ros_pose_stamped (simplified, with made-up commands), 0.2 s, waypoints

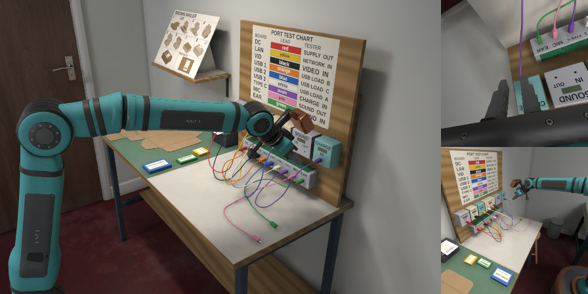R 835 -310 224, 64 -20 -74, 30 95 1, 20. Base. Camera -30 -951 781, 58 68 -44, 76 -65 -1
pose: {position: {x: 0.8353, y: -0.3099, z: 0.2244}, orientation: {x: 0.145, y: 0.922, z: -0.052, w: 0.356}}
gripper: {position: 0.0197}
base: {forward: 0.0000, left: 0.0000, turn_left: 0.000}

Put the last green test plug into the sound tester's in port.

pose: {position: {x: 0.7769, y: -0.2972, z: 0.2129}, orientation: {x: 0.239, y: 0.899, z: -0.093, w: 0.356}}
gripper: {position: 0.0157}
base: {forward: 0.0001, left: -0.0001, turn_left: 0.000}
